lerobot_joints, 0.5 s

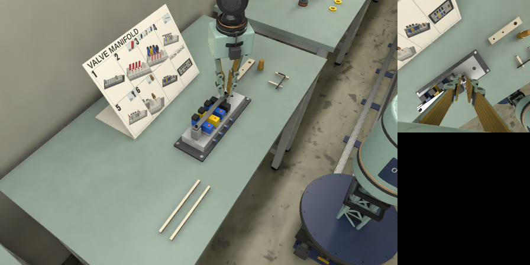R joints 70 32 114 0 33 -117, 262 -641 997, 0 0 -100, -73 69 0, 17. Torso joints 151. Camera 969 -280 1733, -52 -35 -78, -56 83 0
{"j1.pos": 70.1, "j2.pos": 32.5, "j3.pos": 114.3, "j4.pos": 0.1, "j5.pos": 33.4, "j6.pos": -116.7, "grip.pos": 9, "t1.pos": 151.5}

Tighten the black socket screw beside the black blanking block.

{"j1.pos": 70.1, "j2.pos": 32.5, "j3.pos": 114.2, "j4.pos": -0.1, "j5.pos": 33.4, "j6.pos": -132.3, "grip.pos": 1, "t1.pos": 151.5}
